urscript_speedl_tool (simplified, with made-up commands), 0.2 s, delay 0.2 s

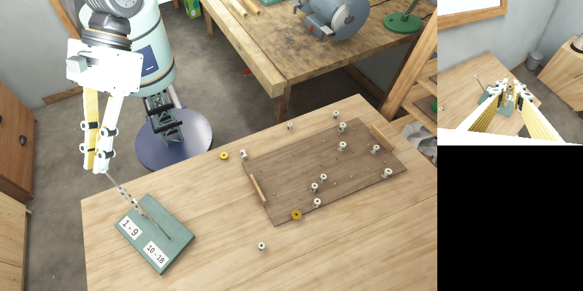R -323 469 316, -30 74 -60, -89 0 45, 15. Camera 805, -10 81 58, 99 12 0

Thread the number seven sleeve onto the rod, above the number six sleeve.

speedl(in_tool([-0.010, 0.000, 0.011, 0.00, 0.00, 0.00]), a=5)
rq_move(255)
